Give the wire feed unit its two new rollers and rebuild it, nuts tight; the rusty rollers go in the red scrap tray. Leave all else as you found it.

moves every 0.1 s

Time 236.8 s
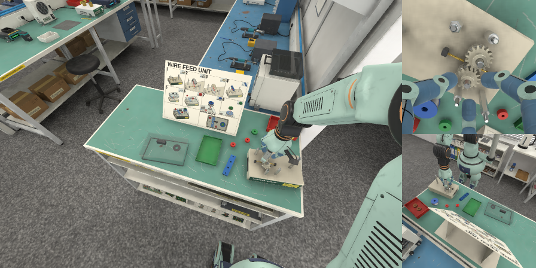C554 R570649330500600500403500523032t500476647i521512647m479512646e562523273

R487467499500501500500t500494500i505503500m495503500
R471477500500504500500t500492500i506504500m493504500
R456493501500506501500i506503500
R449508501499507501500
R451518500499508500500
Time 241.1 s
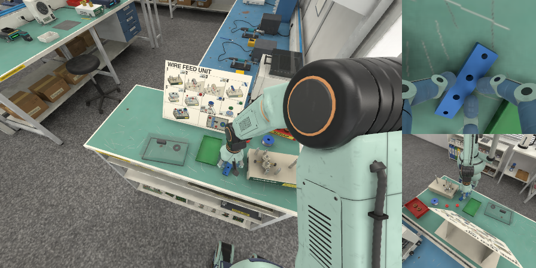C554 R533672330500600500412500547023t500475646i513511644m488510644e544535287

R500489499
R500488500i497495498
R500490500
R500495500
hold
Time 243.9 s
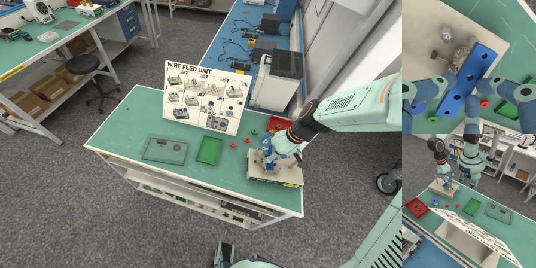C554 R569646326481598503404481519022t500475646i513511644m489511644e565520267

R500502499
R500504500
R500505500
R500505500
R500504500
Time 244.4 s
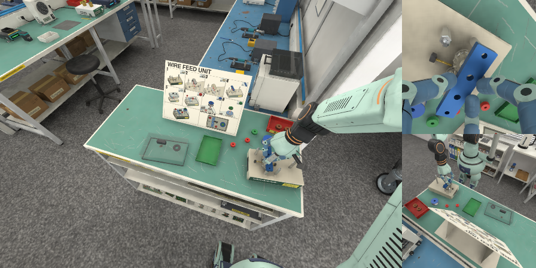C554 R569648325481598503404481519022t500475646i513511644m489511644e566521269

R500504500
R500504500
R500504500
R500505500
R500505500
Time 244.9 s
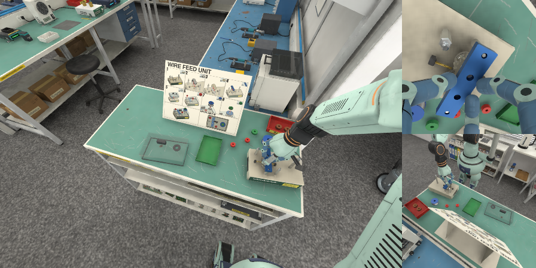C554 R569650325481598503404481519022t500475646i513511644m489511644e566522270

R500504500
hold
hold
R500500500
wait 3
Ri498495498m502495498
Rt500504499i502498500m497498500
Rt500499500i508501502m491502502
Rt500497501i511503503m488504503
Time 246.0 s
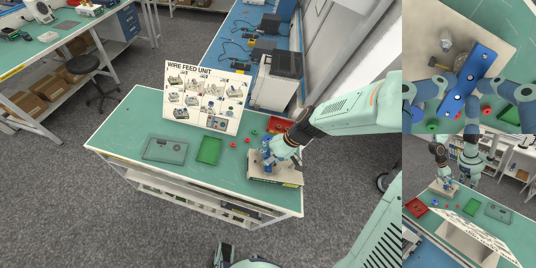C554 R569651325481598503404481519024t500475646i514512644m487512644e566522271

Rt500496501i512503503m487503503
Ri510503502m490502502
Ri504501500m496500500
Ri500500499
Rt500501500i498500500m501500500
Rm501500500
Ri499500500
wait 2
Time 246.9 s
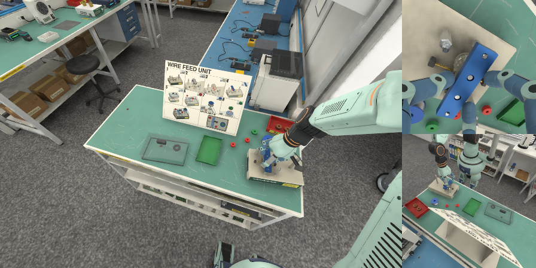C554 R569651325481598503404481519040t500473647i524514647m475514647e566522271

R500492500
R497483500
R485479503
R471480507t500501500
R459485510500500499500t500504499i496497499m505497499
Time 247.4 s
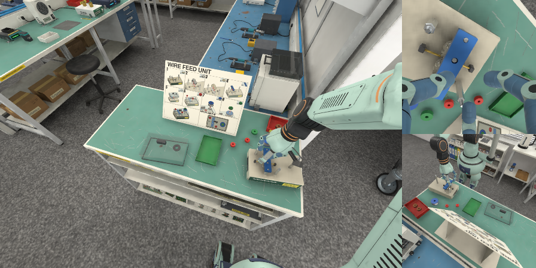C554 R563643327481598503404481519040t500473647i524514646m475514647e562519266

R451491512500500498500t500502500i498498500m503498500
R448496512499500498500t500504499i496497499m504497499
R447498512499500498500t500499500i501500500m499500500
R446499513500500498500t500499500i500500501m500500501
R447501513500500498500i501501501m499501501
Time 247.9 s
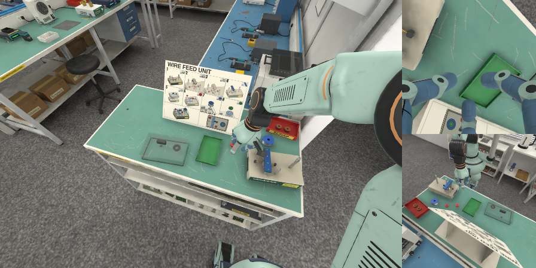C554 R535640334486599502403486519034t500475646i522512646m478512646e551519269

R447502512500500498500
R447502512500499498500
R447503512500499498500
R448504513500500499500
R448504513500500499500
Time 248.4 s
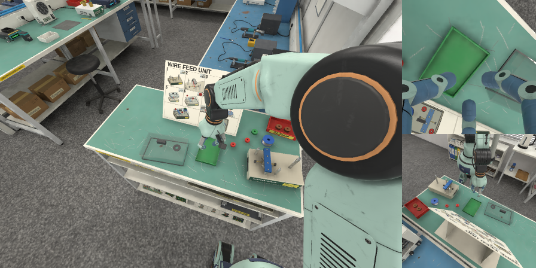C554 R506642341491600501402491518035t500475646i522513647m478513647e537526276

R447505512500500498500
R447506512500500498500
R448507512500500498500
R448508512500500498500
R450509512500500498500
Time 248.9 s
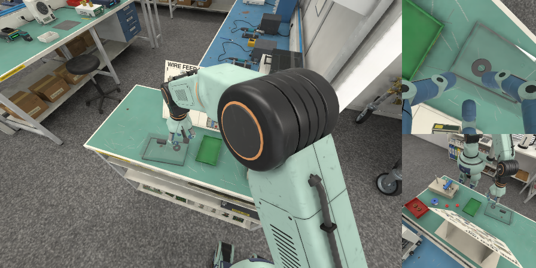C554 R477645348496600501402496519035t500475646i522513647m478513647e520539284

R453510511500500498500
R460510510500500498500
R473509506
R486508503
R495505502500500500500
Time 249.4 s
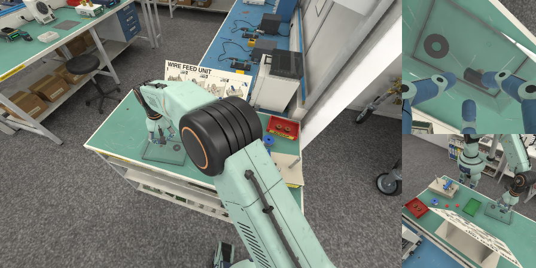C554 R459650353500600500402500519035t500475646i522513647m478513647e508554288

R498503501
hold
hold
hold
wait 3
R501500501
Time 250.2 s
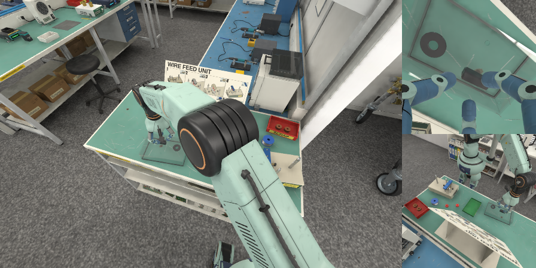C554 R459651353500600500402500519035t500475646i522513647m478513647e507555289

hold
R500500500
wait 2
R500503500
R500506500
R500511500
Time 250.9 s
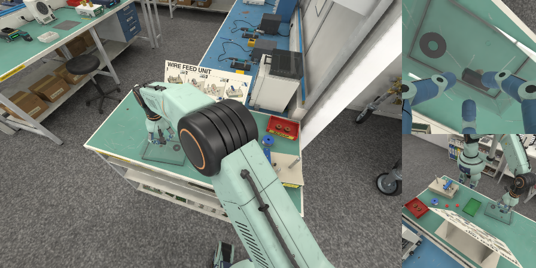C554 R459652353500600500402500519035t500475646i522513647m478513647e507555289

R500513499
R500514499
R500514500
R500511500
R500507500
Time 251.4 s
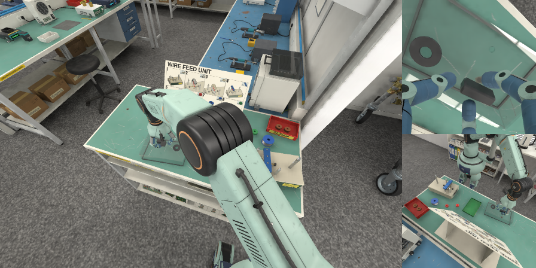C554 R459659353500600500402500519035t500475646i522513647m478513647e506558290

R500504500
hold
hold
Rt500504500i495497500m505497500
hold
Rt500505500m505497500
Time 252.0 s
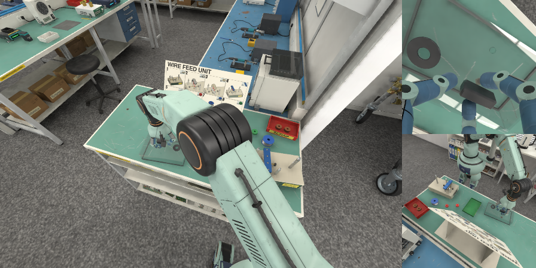C554 R459660353500600500402500519029t500477646i519511647m481511647e506559291

Rt500504500i495497499m505497499
Rt500504501i495497500m505497500
Rt500504500m505497500
Rt500505500i496498500m505497500
Rt500506500i495497500m500500499
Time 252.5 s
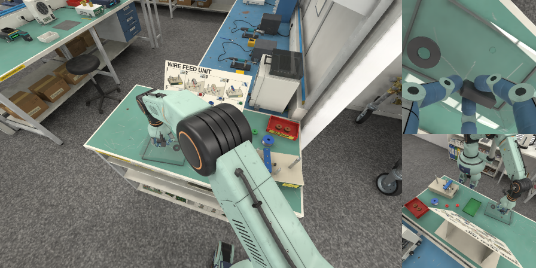C554 R459660353500600500402500519016t500483647i514508647m486508648e506559291

Rt500503500i499500500
Rt500509495i488493493m514492492
Rt500515490i479488485m524486485
Rt500516490i477487484m525486484
Rm523488485
R500498500i478490485m523489486
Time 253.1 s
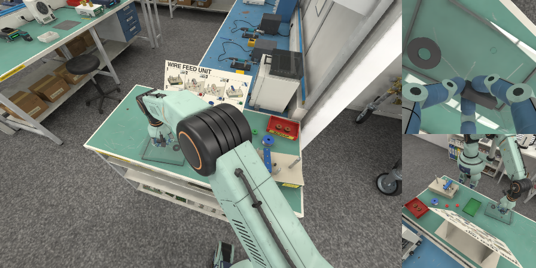C554 R459660353500600500402500519011t500487645i512506646m488506646e506559291

R500497500
R500496500i477490485
R501494500
R501490500
R500488500t500516491i476489484m524488485
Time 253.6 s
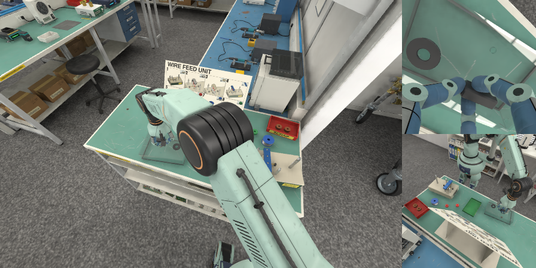C554 R459658353500600500402500519011t500487645i512506646m488506646e506558290

R500490500t500518489i473488480m527487481
R500494500t500521488i470486478m529485479
Rt500522487i469486476m531485477
Rt500521487
hold
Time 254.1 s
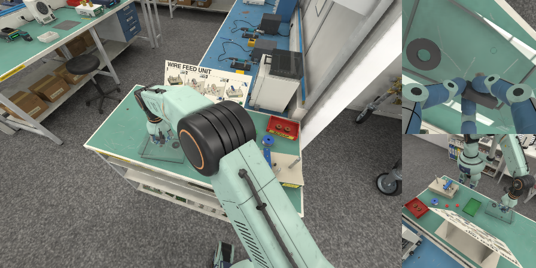C554 R459655353500600500402500519010t500488645i512506646m488506646e507556290

hold
R503491499
R508482498
R518475496
R529473494500500501500
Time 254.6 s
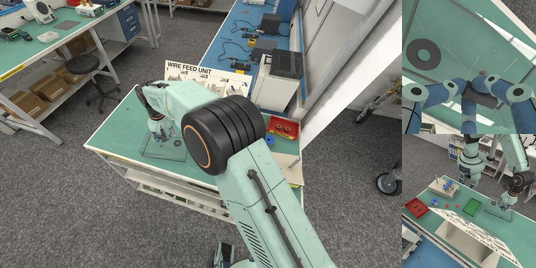C554 R463649352500600500402500519010t500488645i512506646m488506646e510550288

R539473492
R545475491
R548477490
R549480490
R550482490499501500500i468486475
